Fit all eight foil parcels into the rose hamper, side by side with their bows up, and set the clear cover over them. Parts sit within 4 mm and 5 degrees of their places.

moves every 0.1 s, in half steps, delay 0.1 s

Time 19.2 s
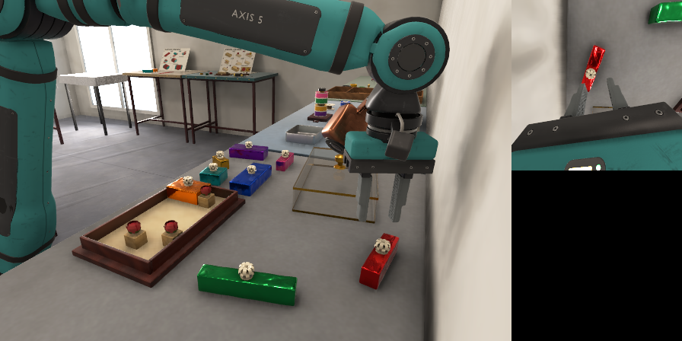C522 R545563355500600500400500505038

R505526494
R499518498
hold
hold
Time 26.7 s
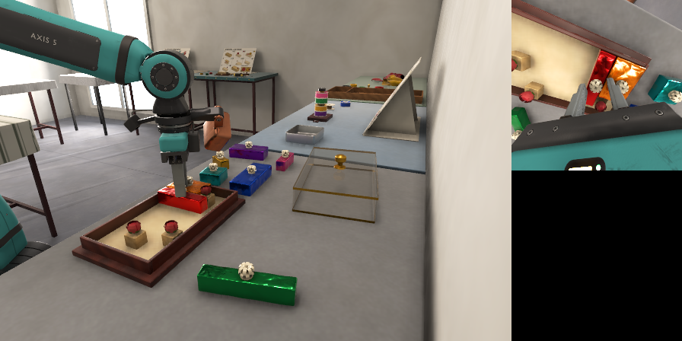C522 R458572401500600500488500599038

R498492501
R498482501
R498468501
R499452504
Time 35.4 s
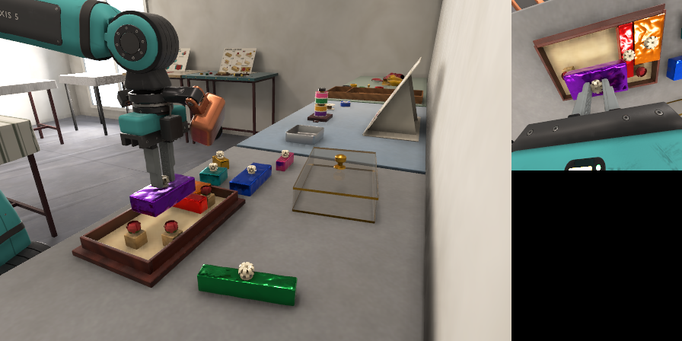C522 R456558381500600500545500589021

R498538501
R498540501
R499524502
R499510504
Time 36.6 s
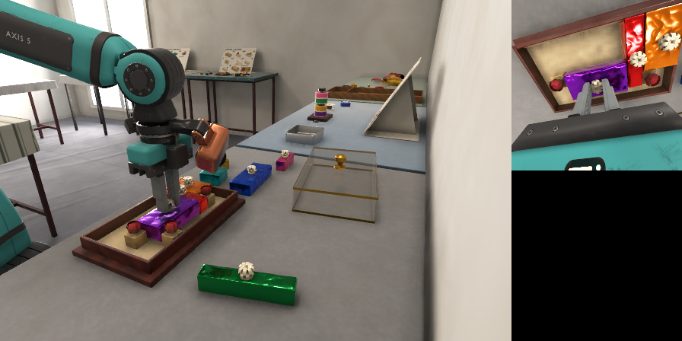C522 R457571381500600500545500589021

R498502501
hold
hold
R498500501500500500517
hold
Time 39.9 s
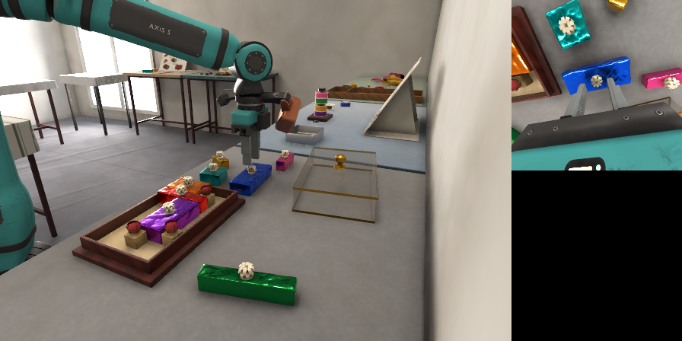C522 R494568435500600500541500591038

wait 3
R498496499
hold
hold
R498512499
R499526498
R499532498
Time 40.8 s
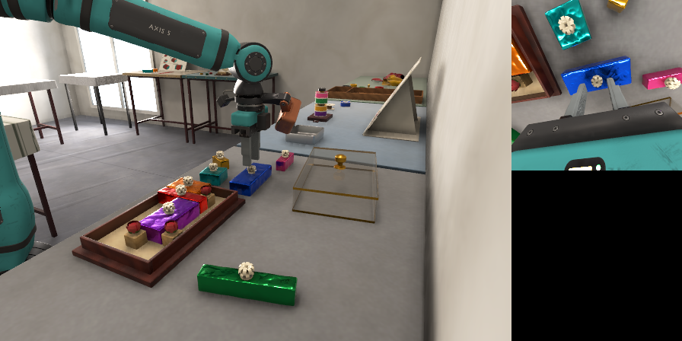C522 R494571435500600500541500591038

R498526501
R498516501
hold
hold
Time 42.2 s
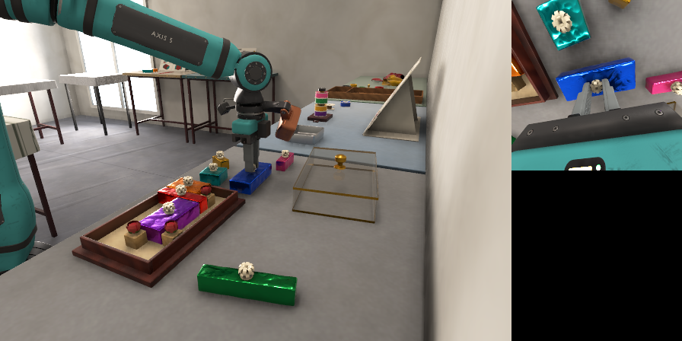C522 R495573435500600500540500592021

R468408472
R451410456501502502500
R433424437
R418442423501502502500
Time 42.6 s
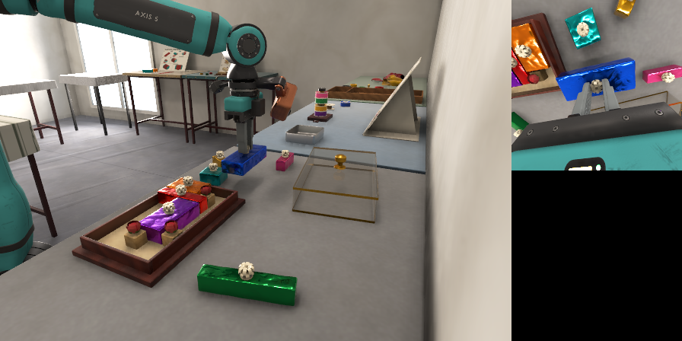C522 R490558431499600500541500591021

R408462413501502502500
R403478410
R403490408499504502500
R403494408
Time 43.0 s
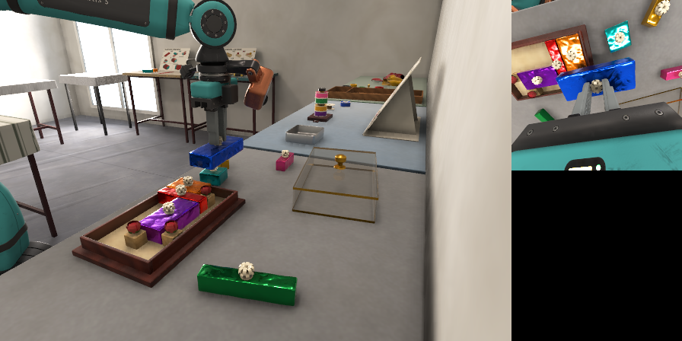C522 R472550414498600501542499591021

R403498408
R405502410501502502500
R412506416
R420508424499502502500
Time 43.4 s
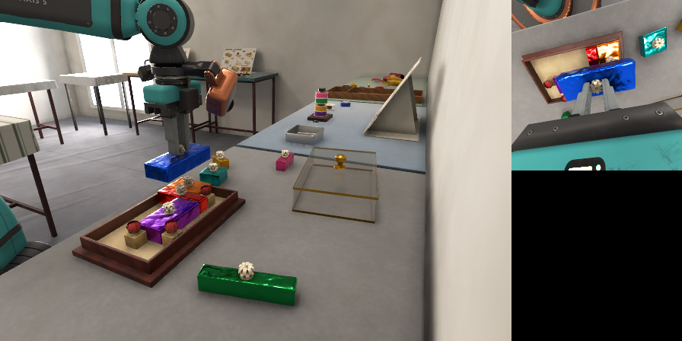C522 R457550399498600502544499590021

R433510437499502502500
R444514448
R462524466
R477532480
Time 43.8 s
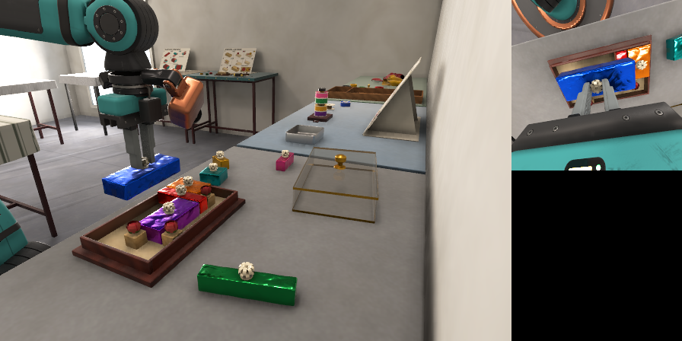C522 R443552385497600503545499589021

R489530491
R497520497
R498510501
hold
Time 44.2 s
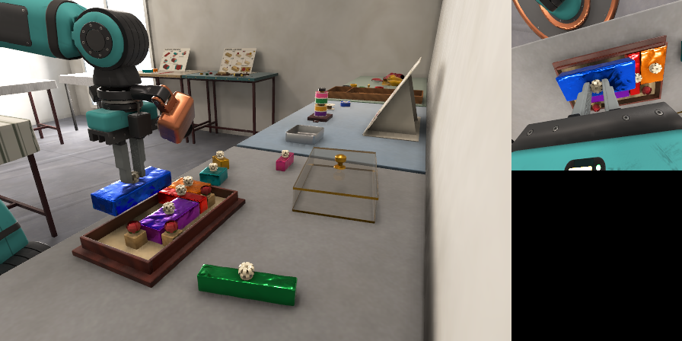C522 R441557383496600502545500589021

hold
hold
R500498500
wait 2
R501498502
hold
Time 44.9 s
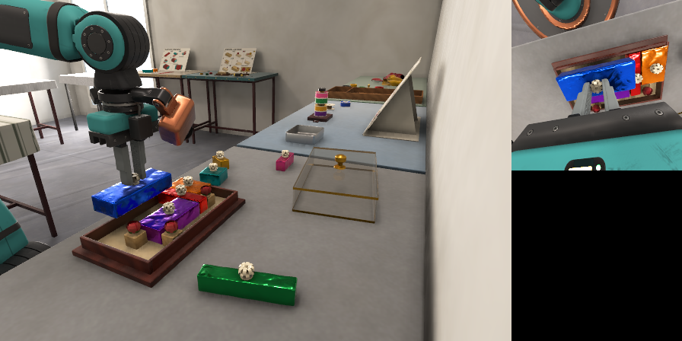C522 R442558384496600502545500589021

hold
R500498500
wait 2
R500512500
R500524500
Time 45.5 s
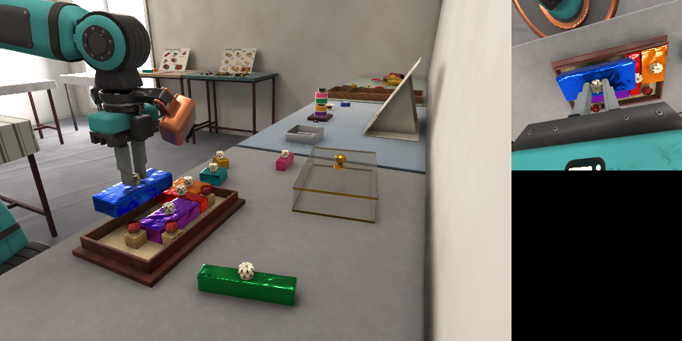C522 R442558384496600502545500589021

R500534500
R498534501
R498528501
R500518500
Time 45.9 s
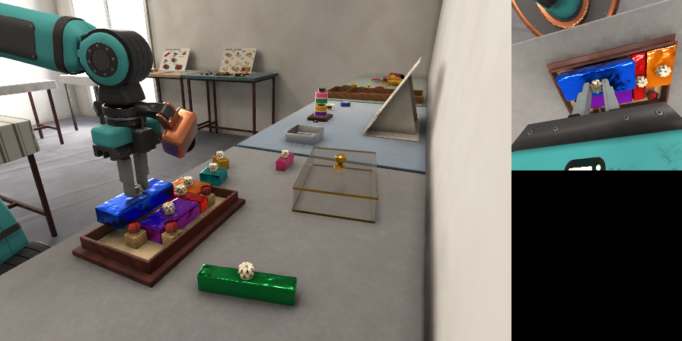C522 R442564383496600502545500589021

R502510499
R506504498
R504506499
R502512499498500499500
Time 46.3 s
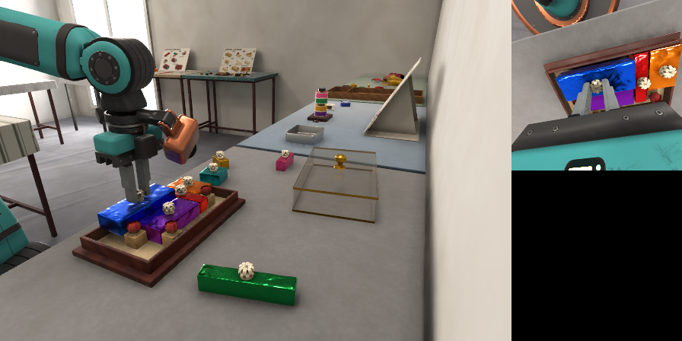C522 R443566383496600502545500589021

R499520504496500495500
R498524507496500493500
R496520507
R497516505499500496500
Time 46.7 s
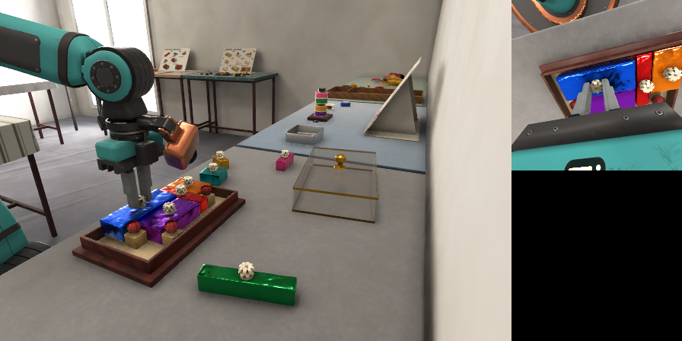C522 R443570384499600500545500589021

R499508502
hold
hold
R498500501500500500517
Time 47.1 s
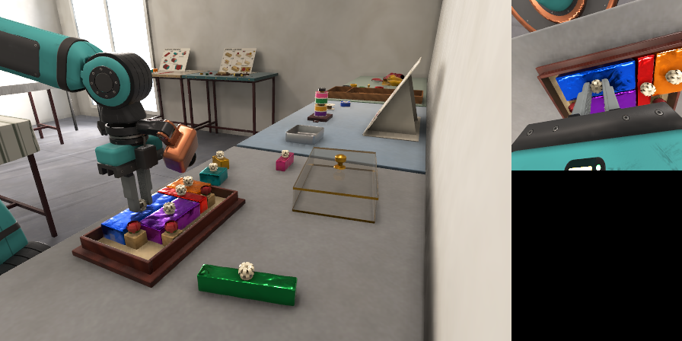C522 R442571384500600500545500589021

hold
hold
hold
hold
R499488502
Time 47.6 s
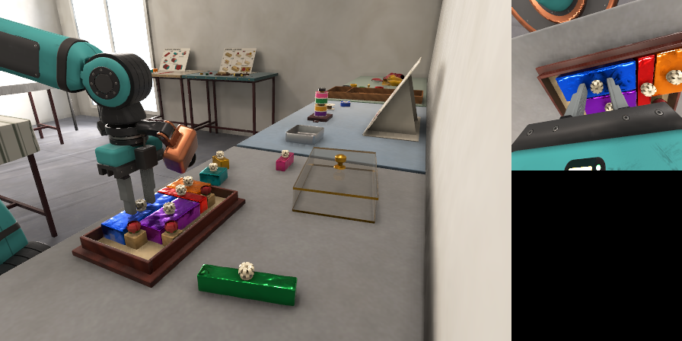C522 R442572384500600500545500589038

R499474502
R501454504
R509442510
R525444528
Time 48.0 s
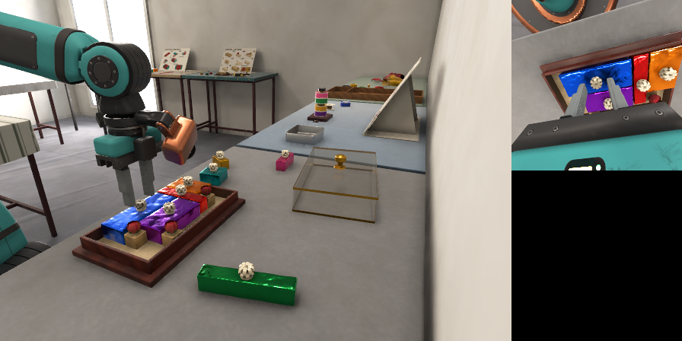C522 R443566385500600500545500589038

R546452549500498500500
R567468569
R580478584
R589490594
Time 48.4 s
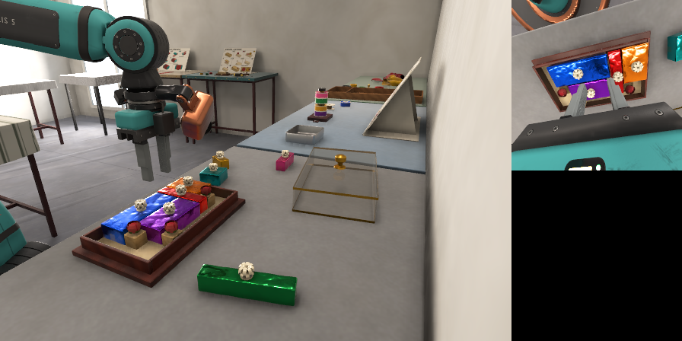C522 R452558394500600499544501590038

R591494598502498499500
R591498598
R590500596502498499500
R590500596
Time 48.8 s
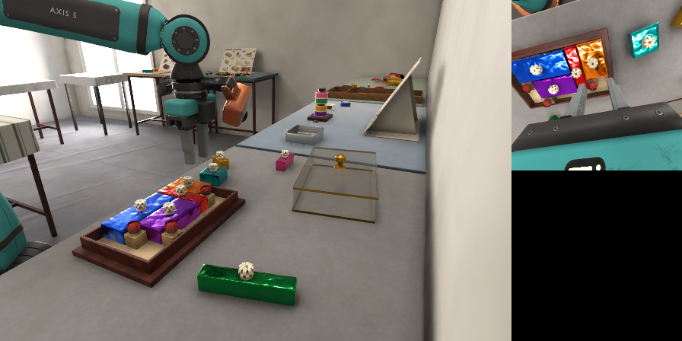C522 R468557411500600499544501590038

R593500597502498499500
R591498598
R591500598
R590500596
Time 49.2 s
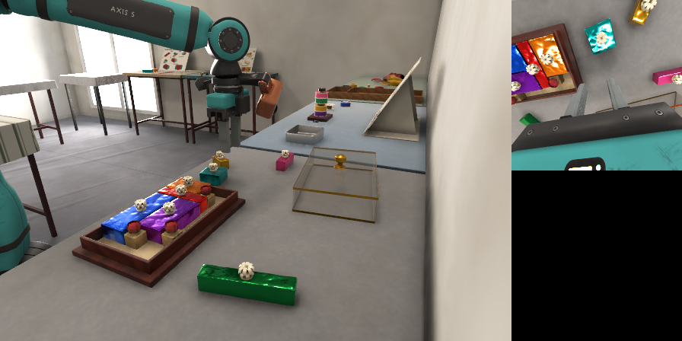C522 R487557431500600499543501590038

R589500594502498499500
R589502594
R587504593
R583508587
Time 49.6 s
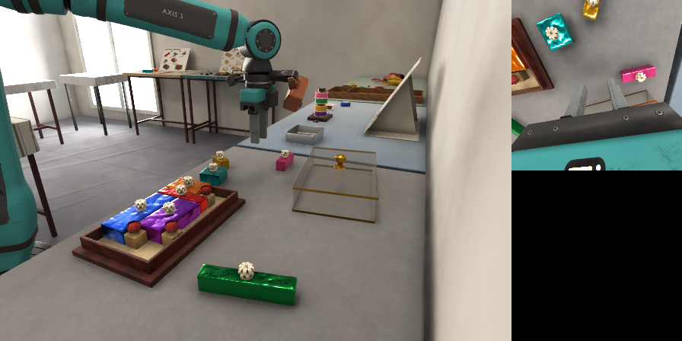C522 R501558447500600500542501591038

R575512580
R562520567502498499500
R550526554
R531534534
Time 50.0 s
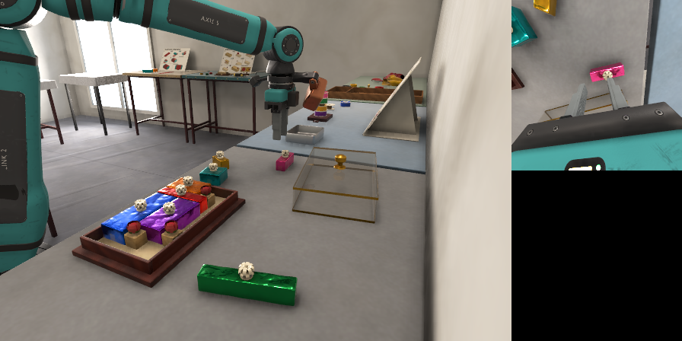C522 R515561461500600500541500591038

R516536518
R504530505499500498500
R498520501
R498508499
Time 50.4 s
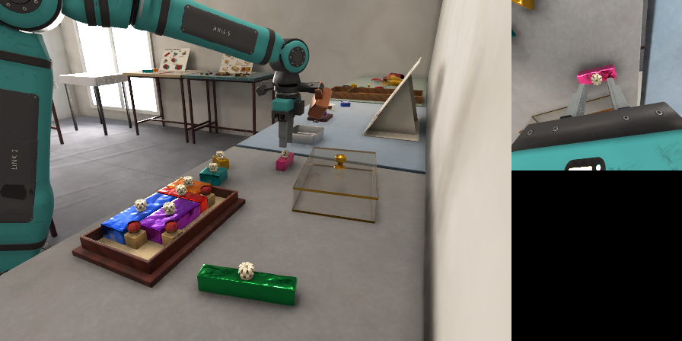C522 R518567465500600500541500591038

hold
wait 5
R496496499
hold
hold
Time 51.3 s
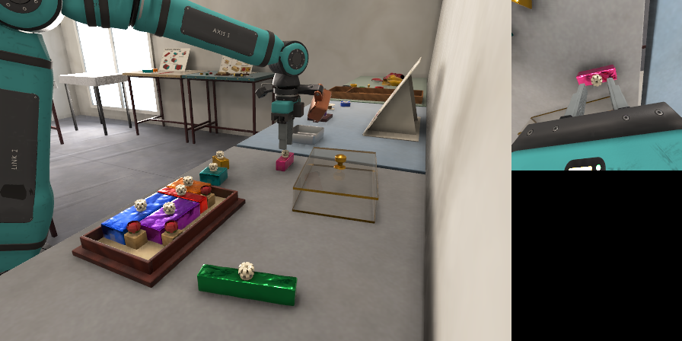C522 R518568465500600500541500591038

hold
R498512499
R498524499
R498532499
R498526501
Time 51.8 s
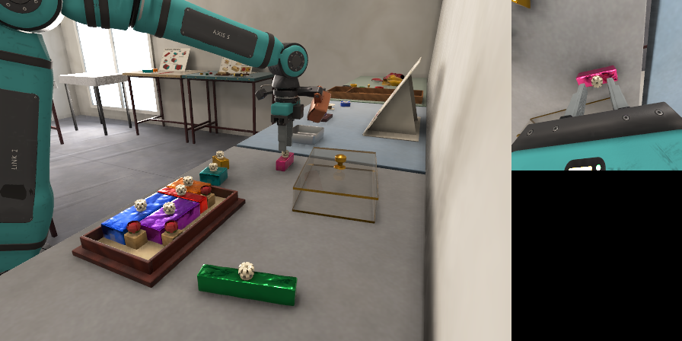C522 R518570464500600500541500591038

R498514501
hold
R498498499
hold
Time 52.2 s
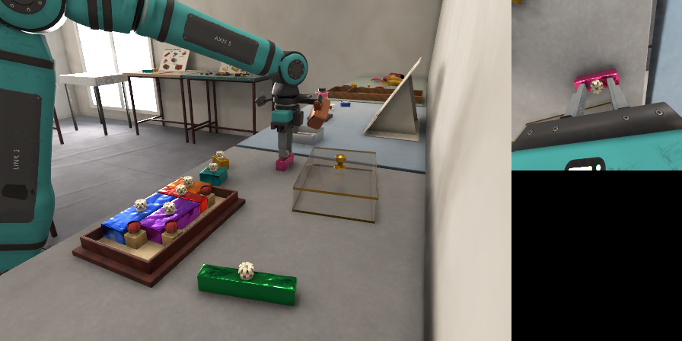C522 R518574465500600500541500591038

hold
R498498499500500500462
hold
hold
hold
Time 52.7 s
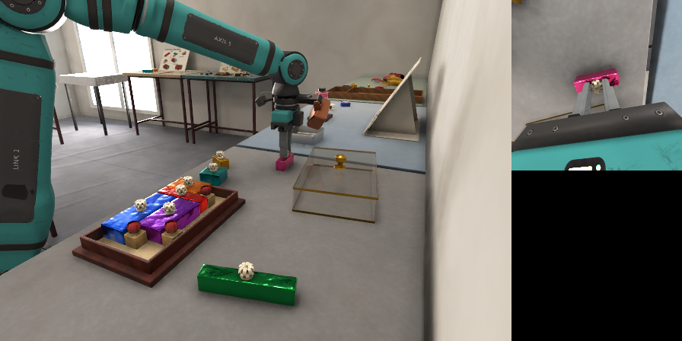C522 R518574464500600500541500591020

R498492501
R498482499
R494462495500504500500
R488440489500512500500
R478424475499524498500
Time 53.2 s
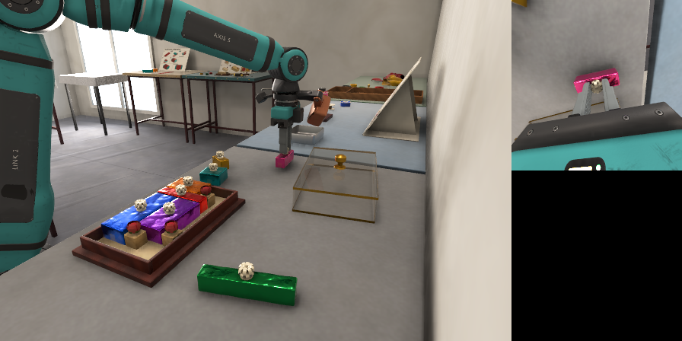C522 R518569464500600500543500590020

R461420455499534498500
R447428435499538498500
R434438420499540498500
R424452410498540499500
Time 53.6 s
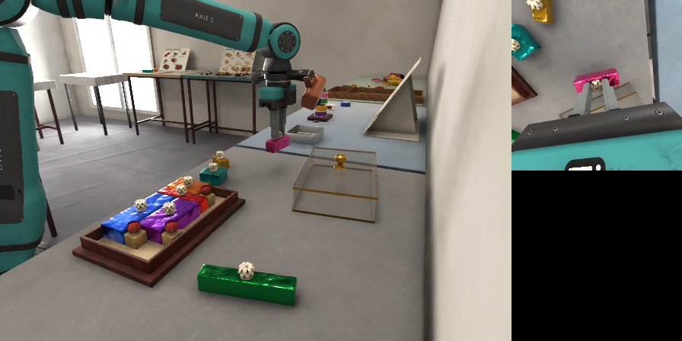C522 R509556453501600500563499578020

R421462405498542501500
R420472403498542501500
R419480401498542501500
R418486402498540499500
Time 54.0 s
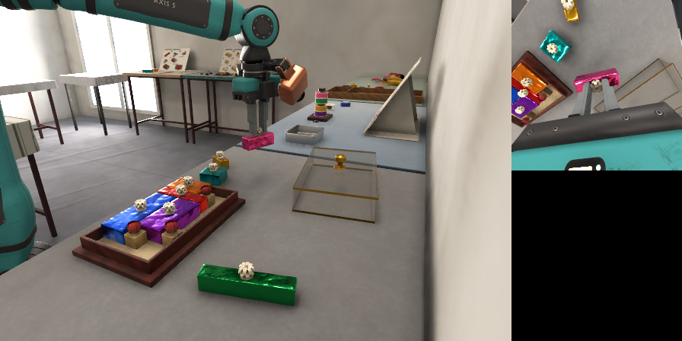C522 R497551438501600499579499561020

R417490400498540499500
R415494401496540499500
R417496400496542501500
R417498400496542501500
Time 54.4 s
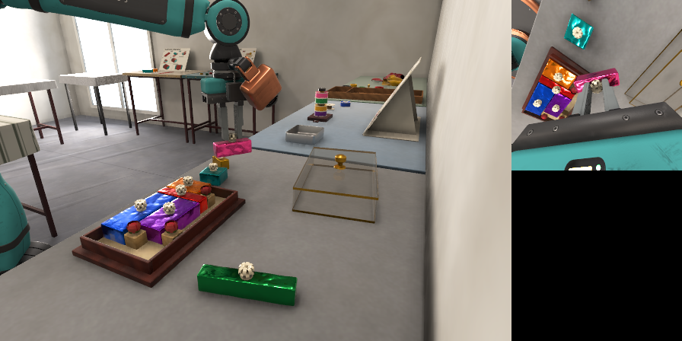C522 R480549417501600498594500535020

R417498400498542501500
R415498401498540501500
R416498402496540501500
R418498402496540501500
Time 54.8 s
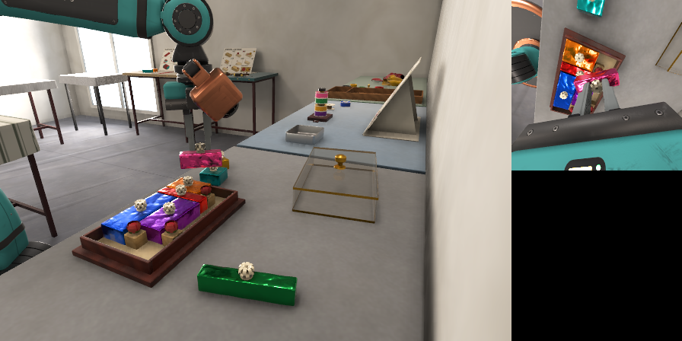C522 R466549399500600497600500509020

R418500402496542501500
R418500402496542501500
R418502404496542501500
R424504408496540501500
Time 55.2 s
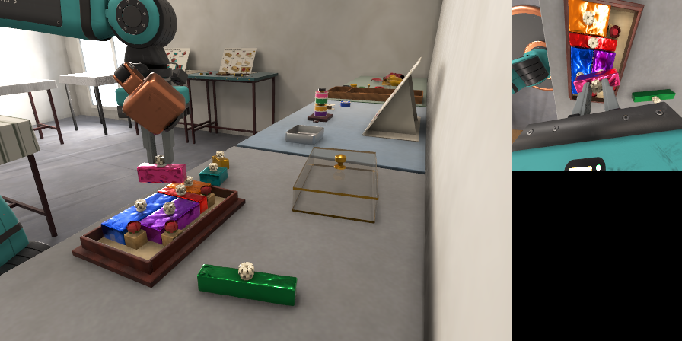C522 R453550383499600496599500486020

R430506415496540501500
R438508427496538501500
R448512439496532501500
R461518454496522501500
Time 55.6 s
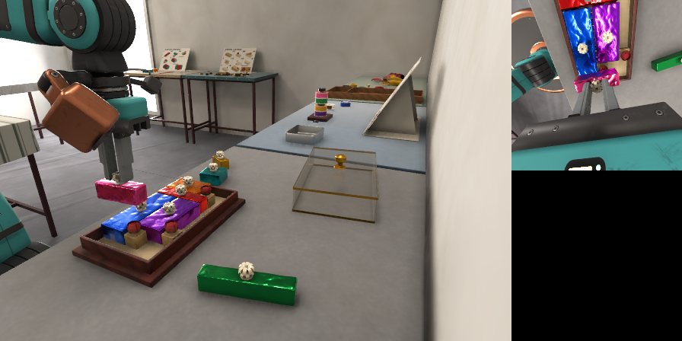C522 R439551367498600496591500459020

R476528470
R489530485
R496526495
R500516500
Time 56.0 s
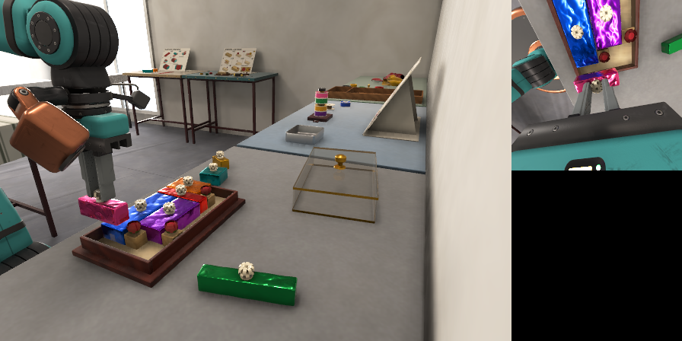C522 R436557363497600495589500455020

hold
hold
R498498501
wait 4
R501500502
hold
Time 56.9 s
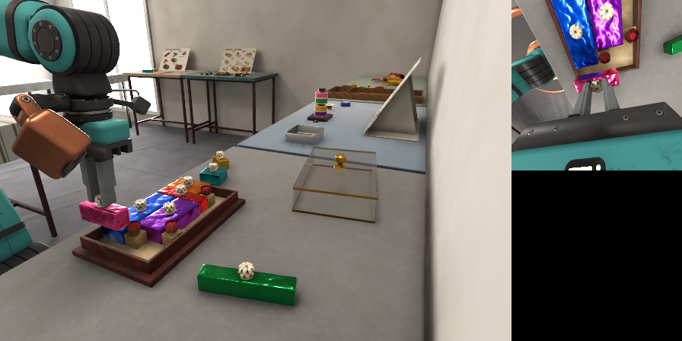C522 R436557363498600494590500455020

hold
hold
R498510501
R498524501
R498534501
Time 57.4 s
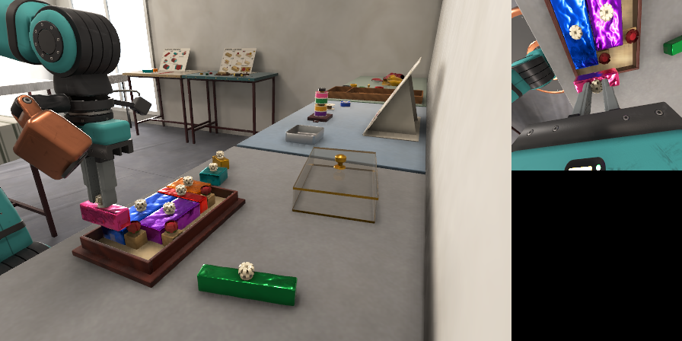C522 R436558363498600495590500455020

R498532501
R498526501
R501518502
R502510506
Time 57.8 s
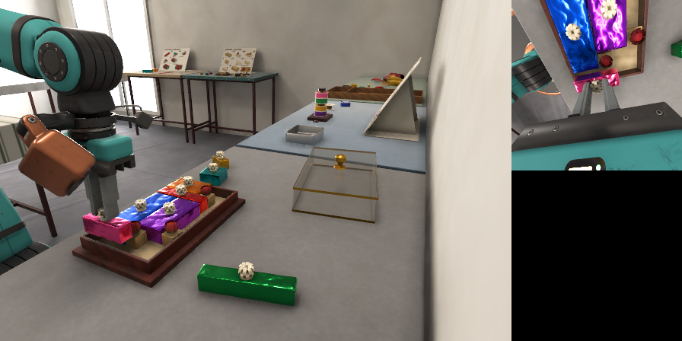C522 R436565363497600495590500455020

R502504508
R502506506
R499512502502500499500
R494520500505500496500
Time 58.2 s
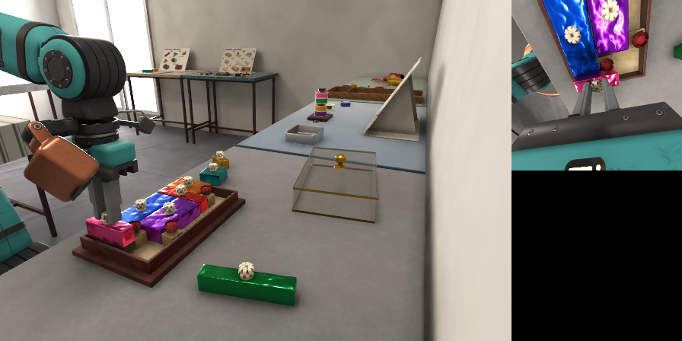C522 R437566364497600494589500455020

R487524500509500495500
R487522500509500495500
R494516500
R498508499
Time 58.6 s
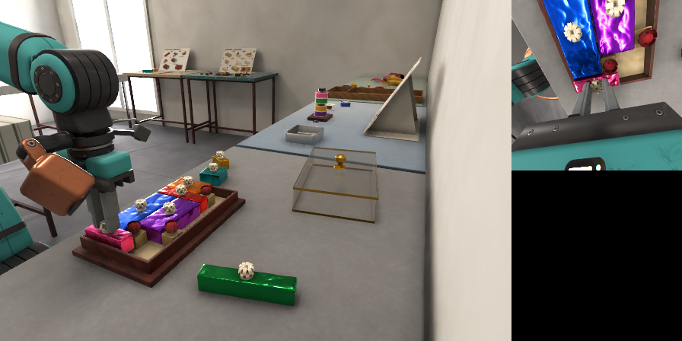C522 R435571364500600499589500455020

hold
hold
R498500501500500500518
hold
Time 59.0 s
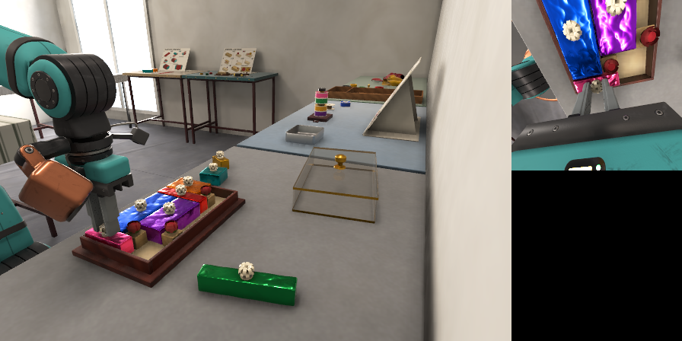C522 R435571363500600500589500455021

hold
hold
R501496502
R501486502
R500474500
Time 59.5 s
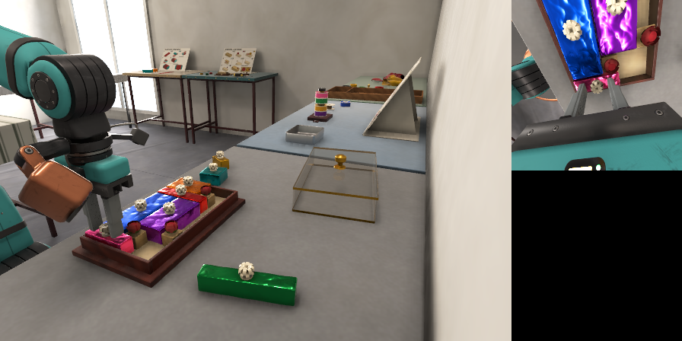C522 R435571363500600500589500455038

R504458499
R511448495
R536452487500498500500
R561466475500494500500
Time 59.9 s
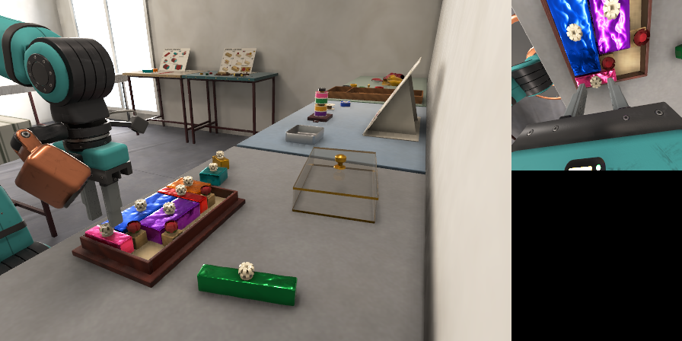C522 R437564363500600500589500455038

R591480464500490500500
R608490456500486500500
R619494453500486500500
R621498452500486500500
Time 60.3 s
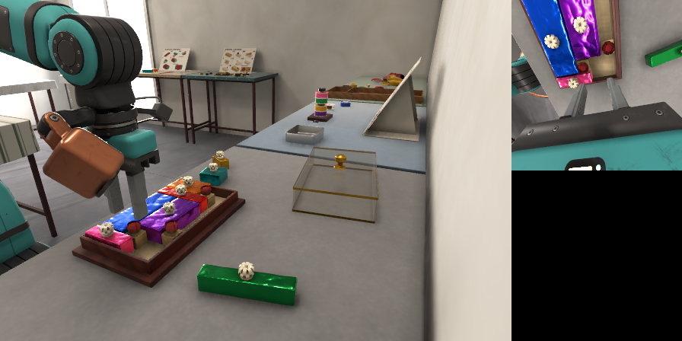C522 R451560357500600500592500460038

R621500452500486500500
R618502453499486498500
R608504456499486498500
R598506459499486498500
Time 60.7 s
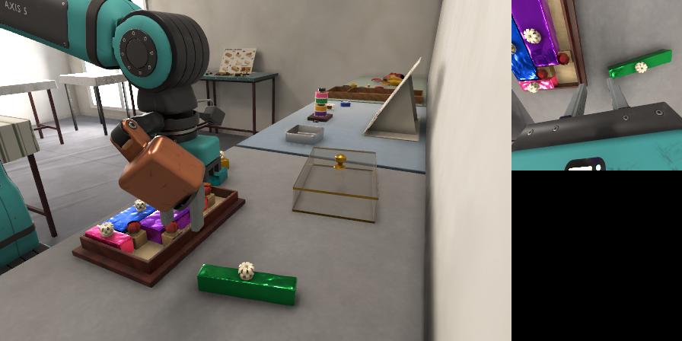C522 R473561349499600500595501469038

R584508466499488498500
R569514473499490498500
R545522482
R526530490
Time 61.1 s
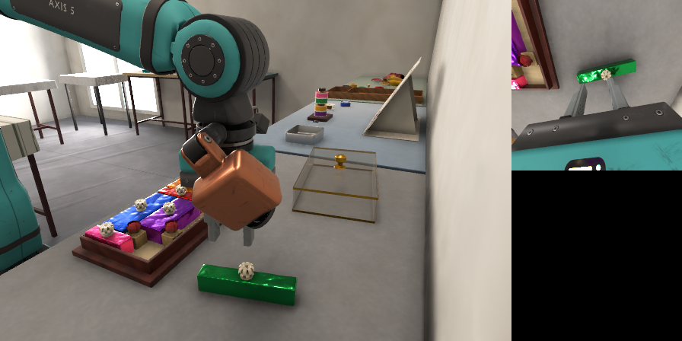C522 R491563342500600500597500477038

R509526495
R502520499
hold
hold
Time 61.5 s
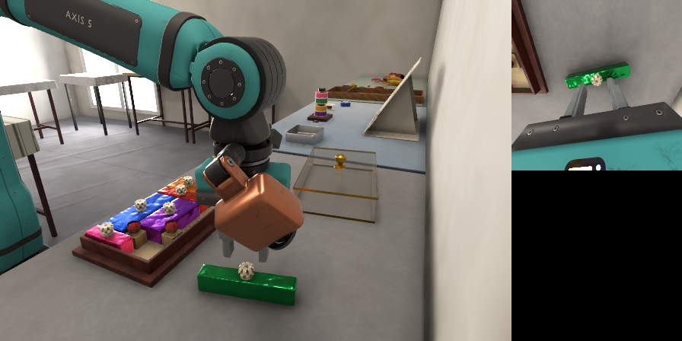C522 R494568341500600500597500478038

hold
R498514499
R499528498
R499534498
